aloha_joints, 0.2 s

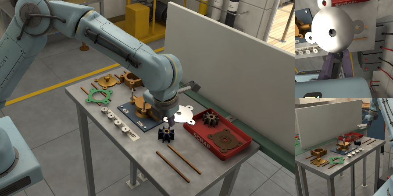R joints 22 32 -35 86 16 72 89, 493 -378 163, 28 1 -96, 5 -100 1, 24. Torso joints 478. Base. Camera 31 -811 717, 52 60 -60, 78 -63 4
[0.386, 0.561, -0.619, 1.509, 0.275, 1.255, 1.557, 0.34, 0.478, 0.000, 0.000, 0.000]

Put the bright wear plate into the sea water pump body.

[0.340, 0.515, -0.550, 1.561, 0.250, 1.253, 1.433, 0.17, 0.478, 0.000, 0.000, 0.000]
